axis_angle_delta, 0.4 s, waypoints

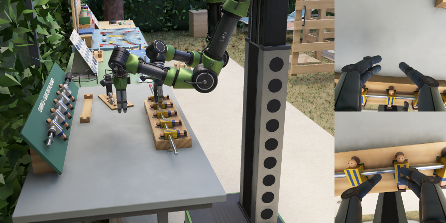R 363 -43 903, 0 -1 -100, 0 -100 1, 38, tips 0 -28 145, 12 27 145, -12 27 145. L 537 61 926, 1 0 -100, 0 -100 0, 38, tips 0 28 145, 12 -27 147, -12 -27 146. Base. Camera 566 1732 1514, -12 -93 -35, -99 14 -3

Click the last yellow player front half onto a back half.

right position: 0.3 -0.6 1.7; rotation: 0.37 0.00 -0.93 1.6; gripper: 3.8; thumb: 0.0 0.1 0.0; index: 0.0 -0.1 0.2; middle: 0.0 0.1 0.2
left position: 0.1 0.0 0.0; gripper: 3.8; thumb: 0.0 0.0 0.0; index: 0.0 -0.1 0.1; middle: 0.0 0.0 0.1
base: 0.0 0.0 0.0
